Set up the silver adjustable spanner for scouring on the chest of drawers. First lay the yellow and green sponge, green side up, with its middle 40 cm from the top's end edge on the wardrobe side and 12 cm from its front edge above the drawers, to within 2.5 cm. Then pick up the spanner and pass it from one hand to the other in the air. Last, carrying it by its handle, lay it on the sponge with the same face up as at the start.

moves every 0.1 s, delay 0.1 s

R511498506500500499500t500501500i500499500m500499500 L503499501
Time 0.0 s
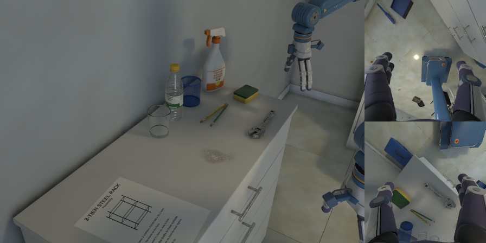C534 R607660554506600503522502402126t500425646i512574647m488574647e678584591 L585658375500600500479500598126t500575645i512426647m488426647e660560391

R507495509500499498500t500512500i500488500m500488500
R505501510501498497500
R497504513501495498500t500511499i500489499m500489499
R488506517502492497500t500507499i500490499m500490499
R479508521504488496500t500506500i500489500m500489500
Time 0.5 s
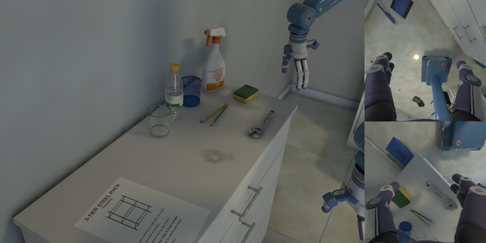C534 R602661558509599505528502404103t500439645i512559647m488559647e671570583 L584657375500600500479500598126t500575645i512426647m488426647e660560391

R471509523506486495500t500506500i500489500m500489500
R468510522507485494500t500506500i500495500m500495500
R466511523507484494500t500507500i500496500m500496500
R466513524506484495500t500500501
R467514525506484495500t500505501i500492500m500492500
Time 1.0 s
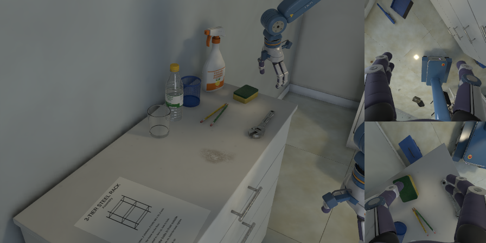C534 R586667568516597518551507414086t500447646i512550647m488550647e651563563 L584658375500600500479500598126t500575645i512426647m488426647e660560391

R470516523506485495500t500503500i500499500m500499500
R473518520506487495500t500503499i500499500m500499500
R481518516505490496500t500510499i500494500m500494500
R489517512504493498500t500501500i500502500m500502500
R497514509503496499500i500502500m500502500
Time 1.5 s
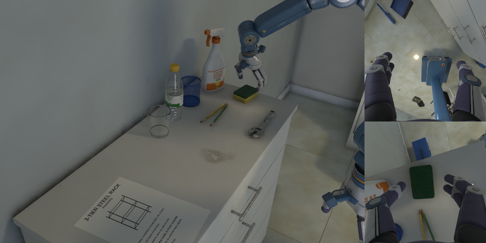C534 R570677578519594530570508429074t500453646i512544647m488544647e633579548 L584658375500600500479500598126t500575645i512426647m488426647e660560391

R503509505t500497500
R507503504
R507499503
R507498503
hold
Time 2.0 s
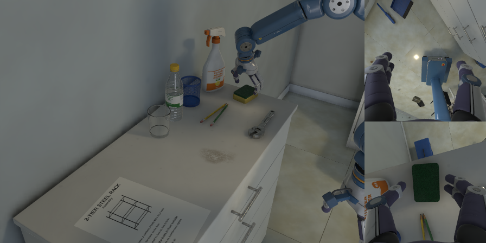C534 R568682580519593531572508432079t500451646i512548647m488548647e630587545 L584657375500600500479500598126t500575645i512426647m488426647e660560391

hold
hold
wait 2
R508496502
hold
R508496502
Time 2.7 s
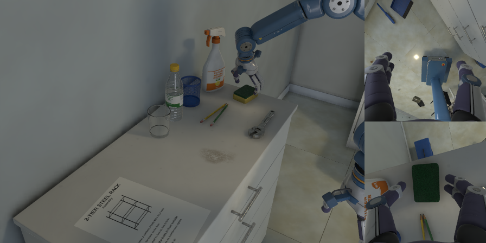C534 R568682580519593531572509431079t500451646i512548647m488548647e630586545 L584657375500600500479500598126t500575645i512426647m488426647e660560391

hold
hold
R506498502
R506502502501500500500
R506507502
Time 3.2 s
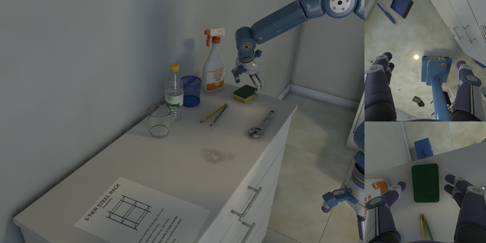C534 R568682580519593532572509431079t500451646i512548647m488548647e630586545 L584657375500600500479500598126t500575645i512426647m488426647e660560391

R506512502501500500500
R506515501t500506500i500495500m500495500
R507512501501500500500
R507506501t500505500i500495500m500495500
R507501501i500499500m500499500
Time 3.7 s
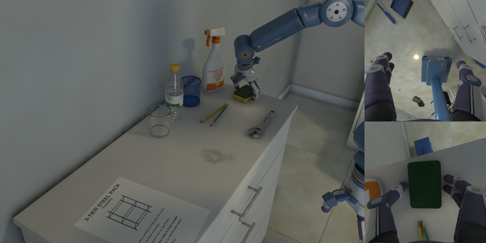C534 R568689580519593532573509432071t500456646i512544647m488544647e629592544 L584657375500600500479500598126t500575645i512426647m488426647e660560391

Rt500499500
Rt500503500i500497500m500497500
Rt500504500i500495500m500495500
Rt500512500i500488500m500488500
Rt500501500i500499500m500499500
Rt500504500i500497500m500497500
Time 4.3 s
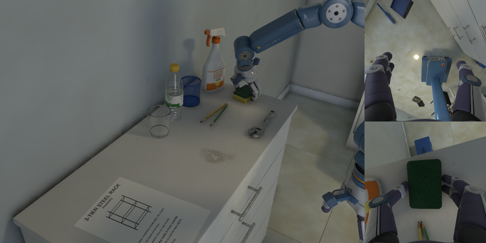C534 R568690580519593532573509432062t500460646i512539647m488539647e629593544 L584657375500600500479500598126t500575645i512426647m488426647e660560391

Rt500504499i500497499m500497499
hold
Ri500497500
Rm500497500
Rm500497500
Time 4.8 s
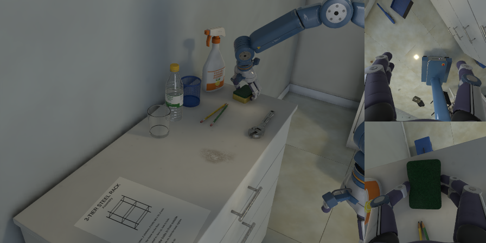C534 R568690580519593532573509432056t500463645i512536647m488537646e629593544 L584657375500600500479500598126t500575645i512426647m488426647e660560391

Ri500497500
Rt500503500
R508494501m500497500
R508488501
R506479497501499500500t500504500
R504472488501495500500m500497500
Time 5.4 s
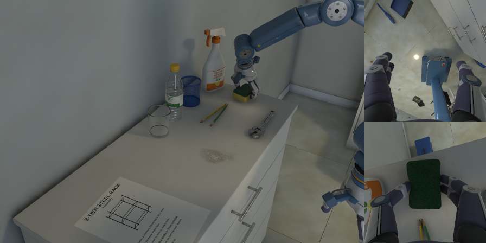C534 R568687579518593532573509432055t500464645i512536647m488536646e629591544 L584657375500600500479500598126t500575645i512426647m488426647e660560391

R500472475501490500500
R496478464501485500500i500497500
R492486457501482500500
R491493456500482500500m500496500
R491497457500482500500t500504499
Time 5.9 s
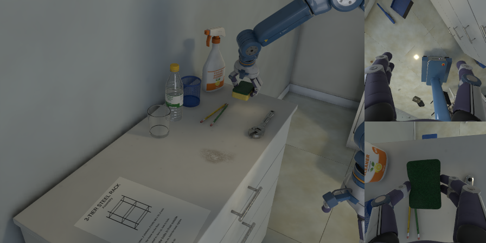C534 R562677562509593537587510453054t500464646i512535647m488536647e630578537 L584657375500600500479500598126t500575645i512426647m488426647e660560391

R491498458500481500500
R491498457500481500500i500497499
R491498457500481500500
R490498456500481500500
R490498458500481500500
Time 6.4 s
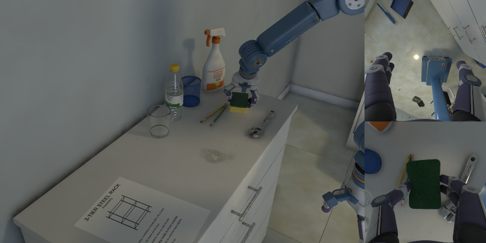C534 R554677539497593538598509485052t500465645i512535646m488535647e628575523 L584657375500600500479500598126t500575645i512426647m488426647e660560391

R491499458499481501500
R492499458499481501500
R493501457500481500500
R493503457500481499500
R494508459500482499500
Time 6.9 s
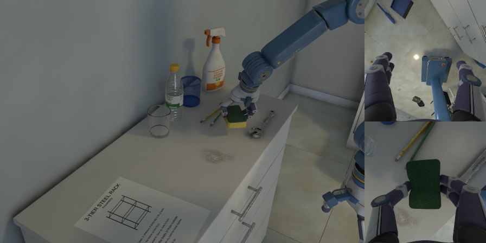C534 R547678516485593534598509520052t500465645i512534646m488535647e628576508 L584657375500600500479500598126t500575645i512426647m488426647e660560391

R496515463500484499500
R501523471500487499500
R506527483500492499500
R510526495500496498500t500502500i500499500m500498500
R511520501t500497500i500503500m500502500
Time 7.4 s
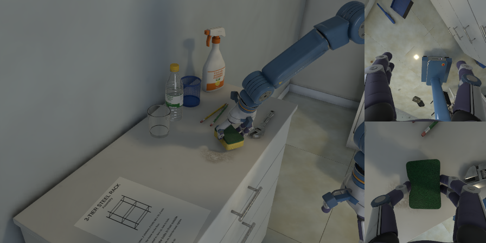C534 R542687500478593530591508541052t500465645i512534646m488535647e627587499 L584658375500600500479500598126t500575645i512426647m488426647e660560391

R513514504t500492500i500508500m500507500
R514509505t500491500i500508500m500508500
R516507505501500498500t500492500i500507500m500508499
Rt500496500i500504500m500504500
hold
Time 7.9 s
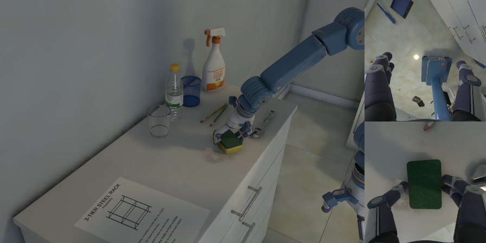C534 R541690499477593529590510542072t500455645i512543646m488544647e626591498 L584657375500600500479500598126t500575645i512426647m488426647e660560391

hold
R515500505
R515492505
R514482505501497498500
R513477505500493499500t500499500i500502500m500501500
R512478505500488500500
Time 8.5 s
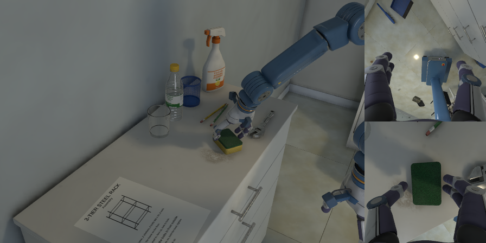C534 R540682499475593528589511544072t500455645i512544646m488544647e627582499 L584658375500600500479500598126t500575645i512426647m488426647e660560391

R511484505500483501500
R511490506500481501500t500499500
R510492507500481502500
R509492507500481504500
R510492507499481504500
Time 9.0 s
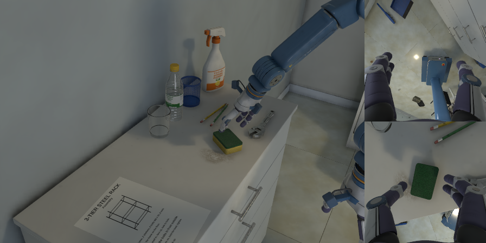C534 R544676501465592518571513569074t500454645i512545646m488545647e631568504 L584657375500600500479500598126t500575645i512426647m488426647e660560391

R511493508498482504500
R512495509498482505500
R514497510497482506500
R518499511496483506500
R524500511495483508500
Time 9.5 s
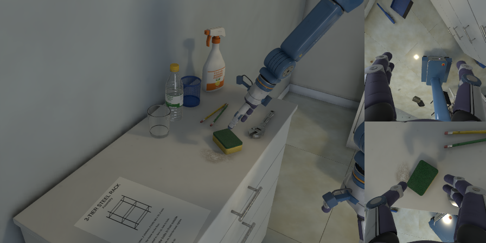C534 R548673504454589500542522588074t500453645i512545646m488545647e634560516 L584657375500600500479500598126t500575645i512426647m488426647e660560391

R526501511494484509500
R523500511492486511500
R523501510490488511500
R522501507490489507500
R519500506490489503500
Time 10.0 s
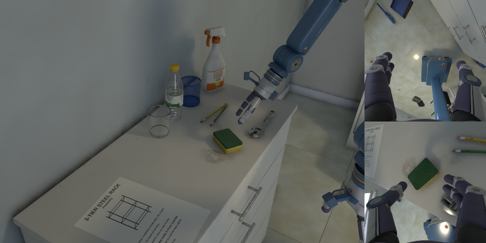C534 R553673508443578475514539591074t500453645i512545646m488545647e637560537 L584657375500600500479500598126t500575645i512426647m488426647e660560391

R516500506492487501500
R515500508495485500500
R514500509499482500500
R512500509503481500500
R511501509506482499500
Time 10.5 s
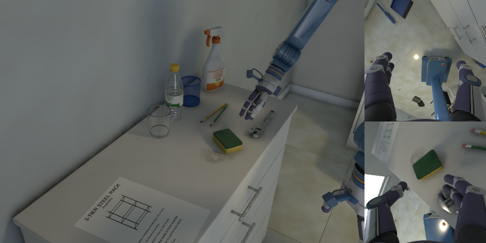C534 R559672511451574453490548587074t500453645i512545646m488545647e641565551 L584657375500600500479500598126t500575645i512426647m488426647e660560391

R510501508508482498500
R510500507510483498500
R509499507511483499500
R507499506512484499500
R507500506512485499500
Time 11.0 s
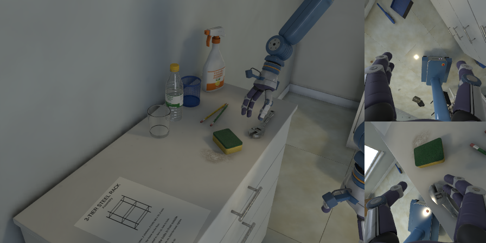C534 R563673513468582452463536586074t500453645i512545646m488545647e640564550 L584657375500600500479500598126t500575645i512426647m488426647e660560391

R506501505513485499500
R506501505513485498500
R506501505513485498500
R506501504513486498500
R505502504514486498500
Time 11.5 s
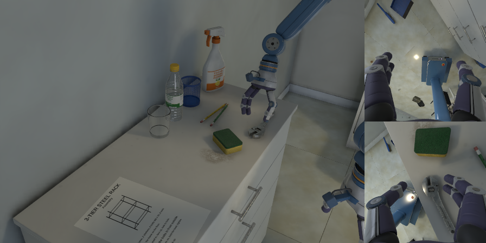C534 R565675515483592465441519578074t500453645i512545646m488545647e638563542 L584657375500600500479500598126t500575645i512426647m488426647e660560391

R506503503514486498500
R505503503513486497500
R505504503513486497500
R505505503513487497500
R505505502512488497500
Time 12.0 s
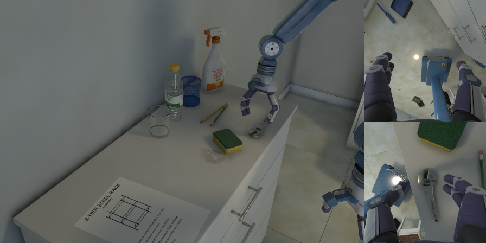C534 R567677516493598482425507565074t500453645i512545646m488545647e635563533 L584657375500600500479500598126t500575645i512426647m488426647e660560391

R503504502511489497500
R504505502509490497500
R504507502506494498500
R503508502503497499500
R502507503
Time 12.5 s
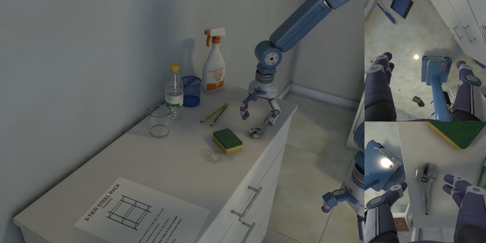C534 R568680516501600499414501551074t500453645i512545646m488545647e632566524 L584657375500600500479500598126t500575645i512426647m488426647e660560391

R502503502
R502501502
hold
hold
R503504502501501501500
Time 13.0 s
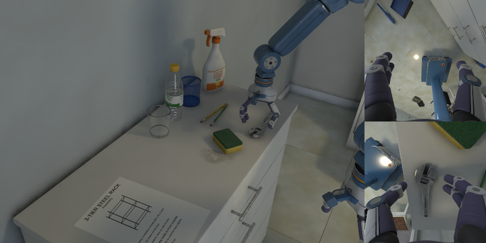C534 R568683516501600499413501550074t500453645i512545646m488545647e631567523 L584657375500600500479500598126t500575645i512426647m488426647e660560391

R503511502
R502517501501502501500
R501519501501503501500t500505500i500495500m500495500
R502516501
R503510501t500505500i500495500
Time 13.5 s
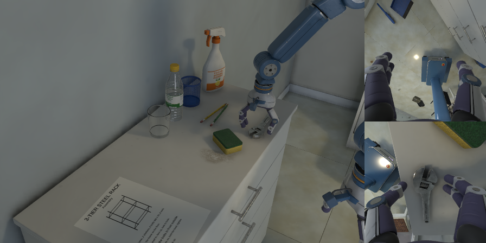C534 R568690516500600501415500552071t500455646i512544646m488543647e629573522 L584657375500600500479500598126t500575645i512426647m488426647e660560391

R503503502500501501500
R503500502t500510499i500492500m500492499
Rt500504500i500497500m500497500
Rt500510499i500492499m500492499
Rt500504500i500495500m500495500
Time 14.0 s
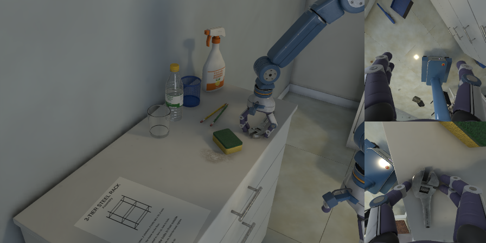C534 R568692516500600500415499553056t500464645i512537646m488536646e628574522 L584657375500600500479500598126t500575645i512426647m488426647e660560391

Rt500505500
Rt500498500i500501500m500495500
Ri500501500m500495500
Rt500502500i500498500m500499500
Rt500514497i500490498m500492498
Rt500525493i500482496m500485496
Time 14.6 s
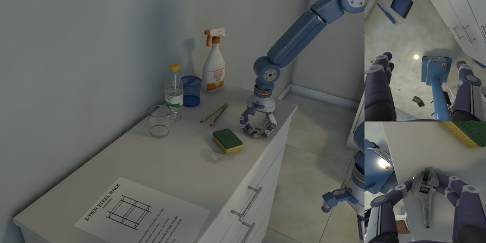C534 R568692516500600500415499553051t500464645i512535646m488531646e628574522 L584657375500600500479500598126t500575645i512426647m488426647e660560391

Rt500528491i500479495m500479494
Ri500479495
Rt500527491i500478495m500478494
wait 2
R502492502
R502484502
R502471501500499500500
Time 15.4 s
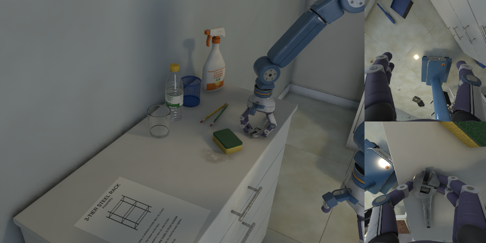C534 R568691516500600500415499553046t500468645i512533646m488530646e629572522 L584658375500600500479500598126t500575645i512426647m488426647e660560391

R502461498501497500500
R501458489501492500500
R499462479502487500500
R498474474502483500500
R497486472502481500500
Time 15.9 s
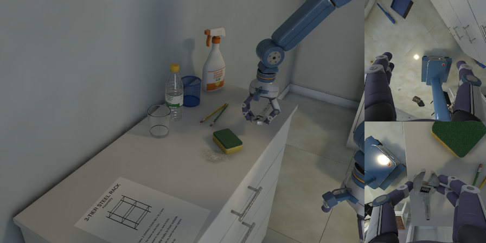C534 R567675511499600501410499543046t500468645i512533646m488530647e633562520 L584657375500600500479500598126t500575645i512426647m488426647e660560391

R497495472502481500500
R498498473502481500500
R499499474502481500500
R499499473502481500500
R499499474501482500500
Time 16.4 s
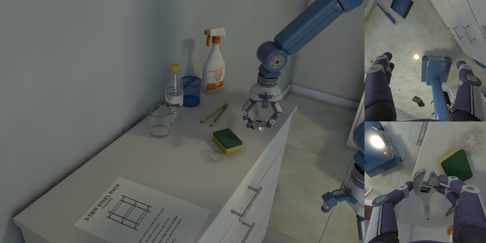C534 R564672495498600504400498506046t500468645i512533646m488530647e633564504 L584657375500600500479500598126t500575645i512426647m488426647e660560391

R498499474501481500500
R498499474502481501500
R499499473502481501500
R499499473501481500500
R500499473501481500500
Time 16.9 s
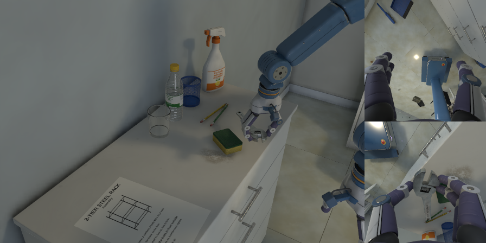C534 R561673481497600506404498472046t500468645i512533646m488530647e633569494 L584657375500600500479500598126t500575645i512426647m488426647e660560391

R502501474502481500500
R502502474502481500500
R503506475502481499500
R505510477502482499500
R508519479502483498500
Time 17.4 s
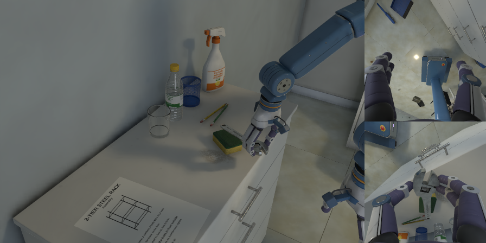C534 R559675467496600507419501441046t500468645i512533646m488530647e633577486 L584657375500600500479500598126t500575645i512426647m488426647e660560391

R510527483502486498500
R512532490501490498500
R514533498501494498500
R515530503
R516526506502499498500
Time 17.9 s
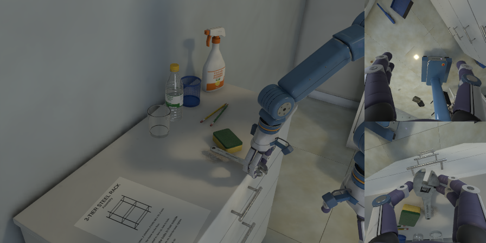C534 R558688458495600508432502427046t500468645i512533646m488530647e631591483 L584658375500600500479500598126t500575645i512426647m488426647e660560391

R517519507
R518514508
R518509507
hold
R520508508
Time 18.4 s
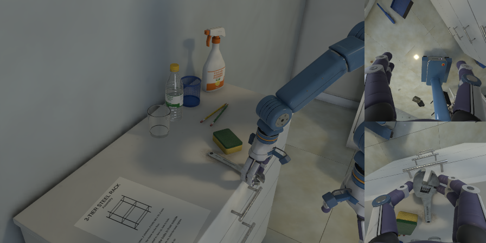C534 R556692458494599508432501427046t500468645i512533646m488530647e631595483 L584657375500600500479500598126t500575645i512426647m488426647e660560391

hold
hold
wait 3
R522509510
hold
hold
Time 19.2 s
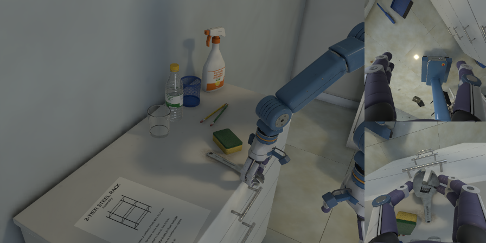C534 R556692458493599508432501427046t500468645i512533646m488530647e631595483 L584657375500600500479500598126t500575645i512426647m488426647e660560391

hold
R522510510t500514497i500489498m500489497 Lt500488500i500512500m500512500
R523510510t500501500i500499500m500499500
Rt500498500i500502500m500502500 Lt500489500i500511500m500511500
Rt500496500i500504500m500504500 Lt500492499i500510499m500510499
Rt500495500i500506500m500508500 Lt500493500i500511500m500511500
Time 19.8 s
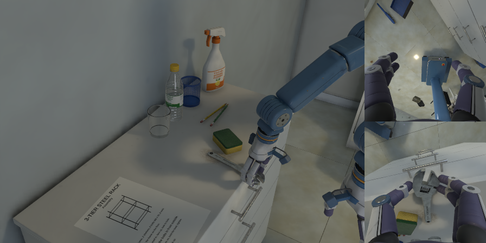C534 R557692458493599508432501427050t500465645i512534646m488531647e631595483 L584657375500600500479500598107t500563646i512438647m488438647e660560391

Rt500494500i500506500m500508500 Lt500494500i500511500m500511500
Rt500496500i500502500m500505500 Lt500494500i500512500m500512500
Lt500493500i500512500m500512500
Lt500493500i500512500m500512500
Lt500492500i500512500m500512500
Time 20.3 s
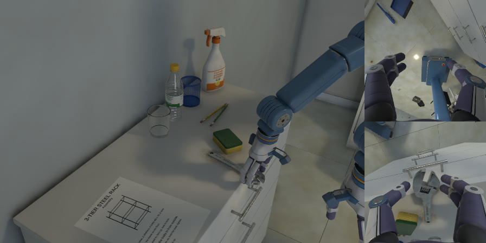C534 R557693458493599508432501427061t500460645i512539646m488538647e631595483 L584657375500600500479500598083t500554646i512454647m488454647e660560391

Lt500492500i500512500m500512500
Lt500491500i500512500m500512500
Lt500491500i500505500m500505500
Lt500491500i500505500m500505500
Lt500488500
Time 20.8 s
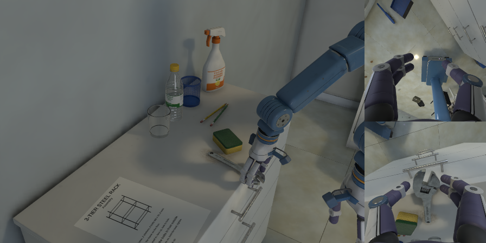C534 R557693458493599508432501427061t500460645i512539646m488538647e631595483 L584657375500600500479500598055t500542646i512470647m488470647e660560391

Lt500498499
Lt500490498i500510498m500510498
Lt500498500i500502500m500502500
Lt500488498i500507498m500507498
Lt500498501i500496501m500496501
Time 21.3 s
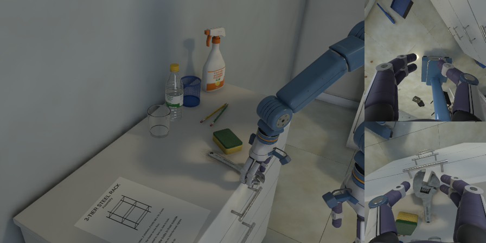C534 R557693458493599508432501427061t500460645i512539646m488538647e631595483 L584657375500600500479500598037t500531645i512476646m488476646e660560391

R520505509
R520499508 Li500495501m500495501
R519488509500501496500
R519478512499503495500
R519477516497507492500
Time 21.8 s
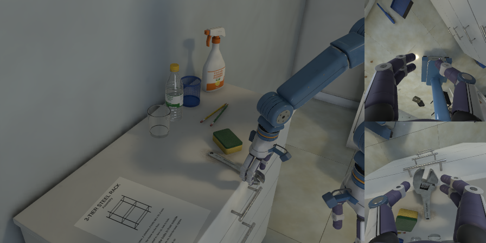C534 R556688458493600507431500427061t500460645i512539646m488538647e631591483 L584658375500600500479500598039t500529646i512473647m488473647e660560391

R520485521495511489500
R520494524493514487500t500512500i500488500m500488500
R521501524493515486500 L502499501
R521504523492515486500t500512500i500488500m500488500
R522506521492515486500t500501500i500499500m500499500
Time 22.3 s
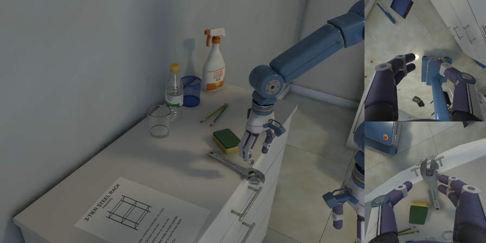C534 R557676465505600493417500444043t500469645i512530646m488529647e629583493 L584657375500600500479500598039t500529646i512472647m488472647e660560391

R523506520492515486500t500507498i500495499m500494498
R524507519492515486500t500504500i500496500m500495500
R523507518492515486500m500495500
R523508517492515486500t500502501i500497501m500497501
R523508516492516486500t500506499i500495499m500495499
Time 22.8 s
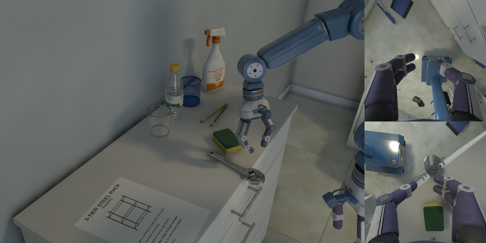C534 R557673471516595472406506468031t500475645i512524646m488523646e626585503 L584657375500600500479500598039t500529646i512472647m488472647e660560391

R523508515492515486500t500516495i500488497m500488496
R522507514491515486500t500504499i500497499m500497499
R522507513491515486500t500496501i500502501m500503501
R522506513491515487500t500491503
R521506512491515487500
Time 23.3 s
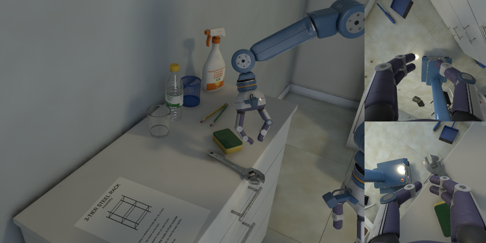C534 R557672476519586453402517490017t500483643i512518645m488517645e625588511 L584657375500600500479500598039t500529646i512472647m488472647e660560391

R519505512491516487500 L503500502501500501500
R518505511491515488500 L503501505502499502500
R517504511490515488500 L502504510505497504500
R516503511490516488500 L501508516509496506500
R514502510491516489500 L500511521512496508500
